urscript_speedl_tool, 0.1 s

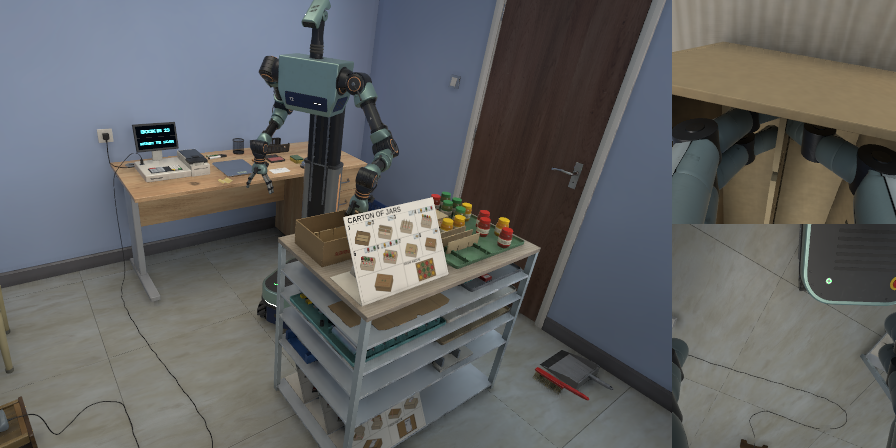R -342 949 2275, 1 100 -1, 93 -1 -38, 126, tips 0 -75 146, 12 74 147, -12 74 147. L 146 830 1662, -12 98 14, 62 18 -76, 0, tips 0 8 144, 12 -5 146, -12 -8 145. Base. Camera 1751, 4 45 89, 100 -9 0

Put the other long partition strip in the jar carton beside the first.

speedl(in_tool([0.000, 0.000, 0.000, 0.00, 0.00, 0.00]), a=5) # right
rq_move(0) # right
set_thumb([0.000, 0.000, 0.000]) # right
set_index([0.000, 0.000, 0.000]) # right
set_middle([0.000, 0.000, 0.000]) # right
speedl(in_tool([0.002, 0.003, 0.014, 0.00, 0.00, 0.00]), a=5) # left
rq_move(255) # left
set_thumb([0.000, 0.000, 0.000]) # left
set_index([0.000, 0.000, 0.000]) # left
set_middle([0.000, 0.000, 0.000]) # left
set_base([0.000, 0.000, 0.00])
